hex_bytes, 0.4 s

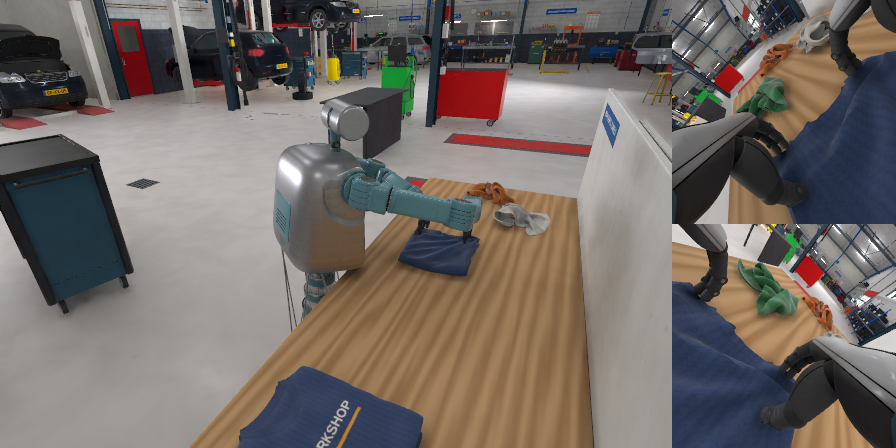R 533 785 1406, 1 100 2, 42 -3 91, 57, tips 15 11 124, 21 83 125, 4 83 126. L 367 785 1485, 1 100 2, -54 2 -84, 58, tips 15 -10 124, 21 -83 125, 4 -83 125. Base. Camera 1623, -1 45 89, 100 3 0

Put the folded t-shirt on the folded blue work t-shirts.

8057FB8FF80080080065A8008008008008008008008008008037FF8DB80080080064E800800800800800800800800800800800800
